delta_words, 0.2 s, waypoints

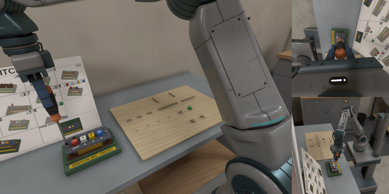R -259 188 337, 1 100 3, -61 -1 79, 31. Camera 1270, -2 49 87, 100 4 0

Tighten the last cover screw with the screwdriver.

R left 1 down 4 away 1 tipnear 1 cw 28 close 10
